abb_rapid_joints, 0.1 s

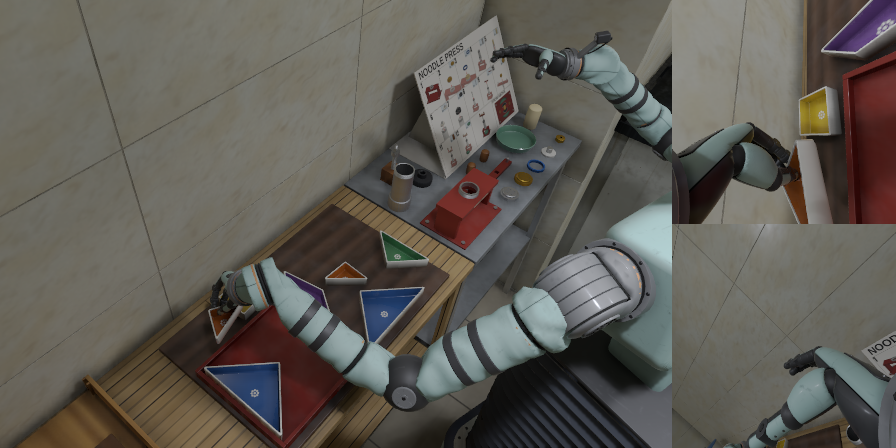R joints 50 47 -15 117 -103 42 -111, 492 -51 432, -20 98 6, 98 20 1, 81, tips 13 -10 103, 18 89 104, 3 90 105. L joints 22 42 31 80 58 -82 -26, 507 626 94, 9 47 -88, -97 24 3, 0, tips 13 -33 104, 18 -44 105, 3 -44 105. Torso joints 217. Base. Camera -125 819 1015, 55 -40 -73, -55 -83 4
T_ROB_R: MoveAbsJ [50.1,46.5,-14.9,116.6,-103.2,41.6,-110.7], vmax, fine, tool0;
T_ROB_R: g_MoveTo 80.6;
T_ROB_R: Set_thumb [12.6,-10.3,103.3];
T_ROB_R: Set_index [17.8,89.0,104.3];
T_ROB_R: Set_middle [3.4,89.6,105.3];
T_ROB_L: MoveAbsJ [22.3,42.4,31.2,80.3,58.0,-82.0,-26.3], vmax, fine, tool0;
T_ROB_L: g_MoveTo 0.0;
T_ROB_L: Set_thumb [13.0,-33.0,104.5];
T_ROB_L: Set_index [18.5,-44.1,105.3];
T_ROB_L: Set_middle [2.9,-43.8,105.1];
Set_torso [217.4];
Set_base [0.0,0.0,0.0];

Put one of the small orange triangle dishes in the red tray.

T_ROB_R: MoveAbsJ [50.2,46.6,-14.9,116.6,-103.2,41.7,-110.6], vmax, fine, tool0;
T_ROB_L: MoveAbsJ [19.9,38.6,31.5,89.3,50.4,-87.4,-12.1], vmax, fine, tool0;
T_ROB_L: Set_thumb [14.7,-46.8,99.2];
T_ROB_L: Set_index [17.2,-35.2,101.5];
T_ROB_L: Set_middle [3.5,-39.9,102.9];
Set_base [0.1,-0.1,0.0];
